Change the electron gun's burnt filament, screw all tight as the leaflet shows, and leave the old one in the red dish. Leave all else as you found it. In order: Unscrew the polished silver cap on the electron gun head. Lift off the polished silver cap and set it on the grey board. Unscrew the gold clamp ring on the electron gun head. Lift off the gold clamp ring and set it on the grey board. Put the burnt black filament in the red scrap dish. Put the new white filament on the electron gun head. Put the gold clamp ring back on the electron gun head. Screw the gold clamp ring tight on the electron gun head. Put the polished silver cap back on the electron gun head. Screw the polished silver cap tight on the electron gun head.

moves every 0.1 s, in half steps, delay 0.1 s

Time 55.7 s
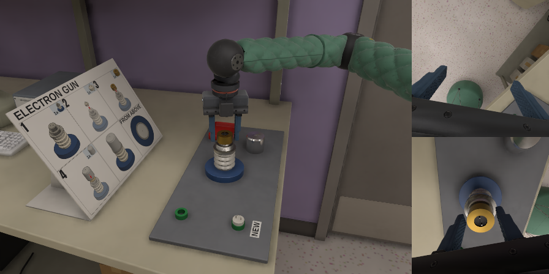C531 R509608437500600500600500494052e614568506 L428561297500600500490500600110e511557216

R504496497500546500500
hold
R501496498
R501496498500500500460
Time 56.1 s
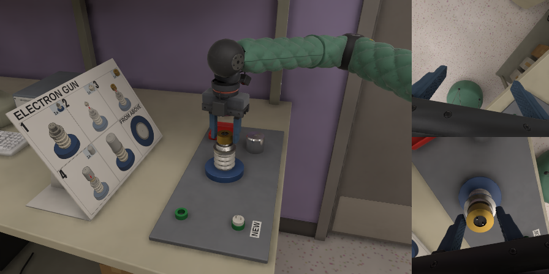C531 R509608437500600500589500455052e614569506 L428561297500600500490500600110e511557216

R501496498500500500460
R503496499500500500460
R503496499500500500460
hold
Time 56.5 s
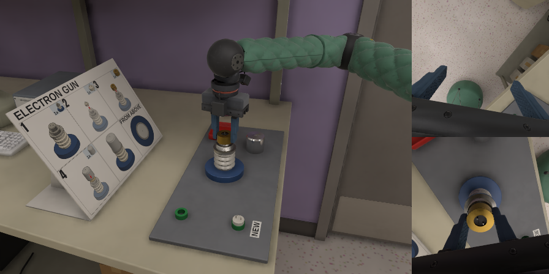C531 R509608437501600500589499455040e614568506 L428561297500600500490500600110e511557216

hold
R503496499500474500500
R503496499500430500500
R503496499500398500500
R503496499499386502500
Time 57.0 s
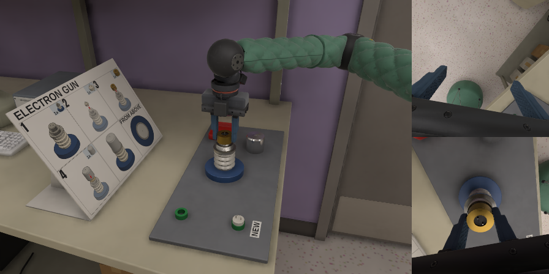C531 R509608437501600500597499476040e614569506 L428561297500600500490500600110e511557216

R503496499499384502500e493486501
R503496499500386500500
R503496499500384500500
R501496498500382500500
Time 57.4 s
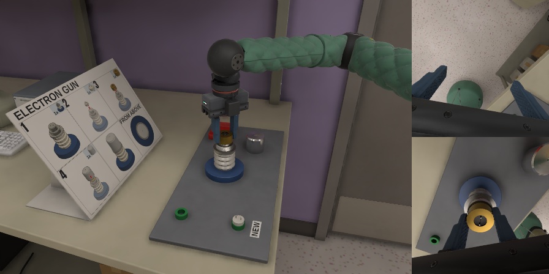C531 R509608437501600500584500554040e614568506 L428561297500600500490500600110e511557216

R501496498500386500500
R503496499500386500500
R503496499500386500500
R503496499500386500500
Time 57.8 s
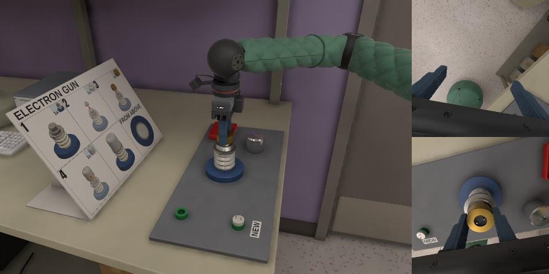C531 R509608437500600500515500599040e614568506 L428561297500600500490500600110e511557216

R503496499500384500500
R503496499500384500500
R501496498500386500500e490482502
R501496498500382500500
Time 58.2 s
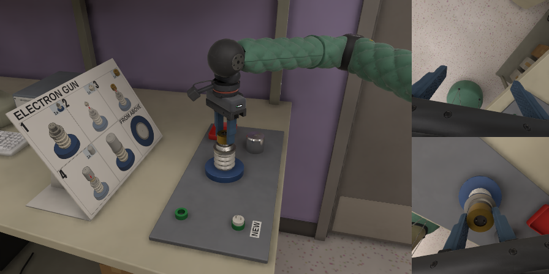C531 R509608437500600500438500578040e614569506 L428561297500600500490500600110e511557216

R503496499500382500500
R503496499500382500500
R503496499500384500500
R503496499500386500500
